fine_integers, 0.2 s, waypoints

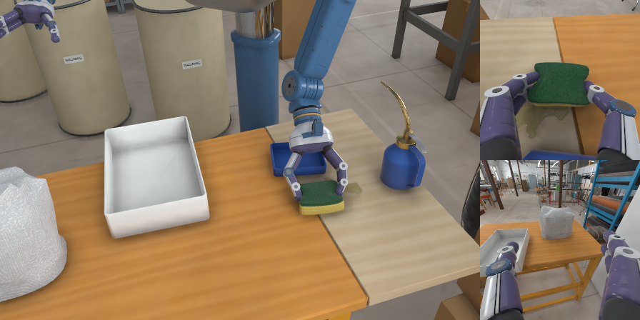R 629 -234 1125, 84 51 -18, 53 -84 9, 126, tips 0 -75 146, 12 74 147, -12 74 147. L 587 497 886, 65 45 -61, 56 -83 -1, 67, tips 0 44 146, 12 -39 147, -12 -43 147. Camera 1258 711 1537, -67 -40 -63, -48 88 -5
62947,-23380,112476,-21030,-6918,-18001,12610,0,-7491,14558,1151,7368,14672,-1151,7368,14672,58655,49662,88594,-24931,-7628,-12180,6744,0,4354,14582,1151,-3942,14710,-1152,-4257,14695

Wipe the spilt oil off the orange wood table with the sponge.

62929,-23335,112443,-21022,-6924,-17982,12610,0,-7487,14560,1151,7360,14675,-1152,7360,14675,56810,49297,88517,-24654,-8136,-12041,5286,0,3970,14571,1152,-3479,14677,-1151,-3723,14674
